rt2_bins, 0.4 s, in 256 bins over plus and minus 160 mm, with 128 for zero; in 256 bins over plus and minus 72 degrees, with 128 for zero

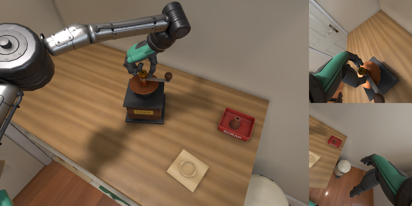R 441 -170 1131, 0 0 -100, 100 0 0, 96, tips 15 -12 123, 21 106 124, 4 106 125, -13 107 122, -28 104 102. L 567 368 1018, 0 0 -100, 47 -88 0, 36, tips 15 -22 124, 24 -72 126, 7 -72 126, -10 -40 66, -22 -39 60. Base. Camera 270 3 1429, 43 46 -78, 70 -71 -3

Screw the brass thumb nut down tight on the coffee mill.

0 128 128 128 128 128 128 0 128 128 128 128 128 128 128 128 128 128 128 128 128 128 128 128 128 129 128 128 165 160 128 128 128 128 128 128 128 128 128 128 128 128 128 128 128 128 128 128
